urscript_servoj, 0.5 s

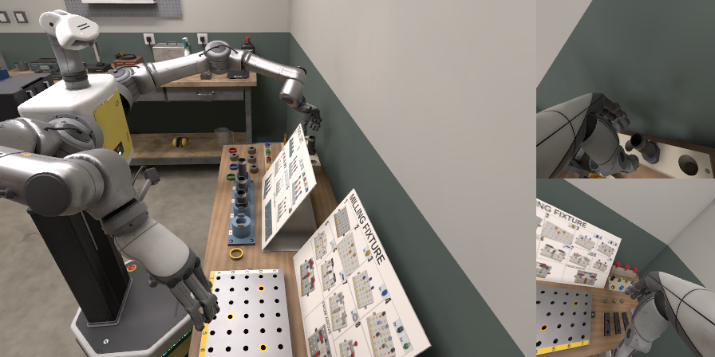R joints 46 133 -61 108 -82 43 -141, 413 -618 293, 0 0 -100, 81 -59 0, 104, tips 9 -10 133, 25 112 135, 7 113 135, -11 113 131. L joints 95 44 -101 56 -108 64 -100, 834 277 171, 7 5 -100, -77 -64 -9, 52, tips 13 -17 134, 25 -85 135, 6 -85 135, -11 -85 132. Torso joints 687. Base. Camera 524 -953 735, 8 83 -55, 100 -10 0
servoj([0.7949, 2.3257, -1.0671, 1.8930, -1.4240, 0.7563, -2.4644]) # right
rq_move(0) # right
set_thumb([0.009, -0.010, 0.133]) # right
set_index([0.025, 0.112, 0.135]) # right
set_middle([0.007, 0.113, 0.135]) # right
set_ring([-0.011, 0.113, 0.131]) # right
servoj([1.6620, 0.7745, -1.7586, 0.9752, -1.8928, 1.1239, -1.7459]) # left
rq_move(127) # left
set_thumb([0.013, -0.017, 0.134]) # left
set_index([0.025, -0.085, 0.135]) # left
set_middle([0.006, -0.085, 0.135]) # left
set_ring([-0.011, -0.085, 0.132]) # left
set_torso([0.687])
set_base([0.000, 0.000, 0.0000])

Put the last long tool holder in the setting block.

servoj([0.7954, 2.3256, -1.0676, 1.8927, -1.4224, 0.7567, -2.4657]) # right
servoj([1.6417, 0.7381, -1.7597, 0.9115, -1.9043, 1.1097, -1.7526]) # left
set_thumb([0.013, -0.016, 0.134]) # left
set_base([0.000, 0.000, 0.0001])
